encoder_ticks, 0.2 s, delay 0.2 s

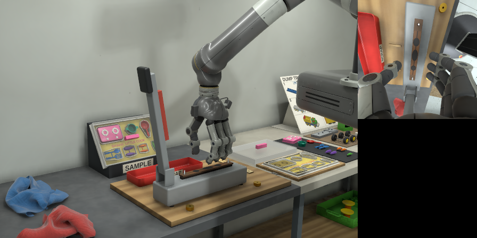R joints 13 66 54 111 119 -58 76, 485 252 148, 0 0 -100, -90 -43 0, 65, tips 0 -53 176, 30 37 178, 0 36 178, -30 37 178. Torso joints 952. Camera -691 689 543, 93 -27 -23, -28 -96 1
2195,2804,2664,3310,3407,1383,2908,65,0,-53,176,30,37,178,0,36,178,-30,37,178,952

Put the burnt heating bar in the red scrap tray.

2196,2802,2654,3302,3412,1392,2933,37,0,-34,176,30,25,178,0,24,178,-30,25,178,952
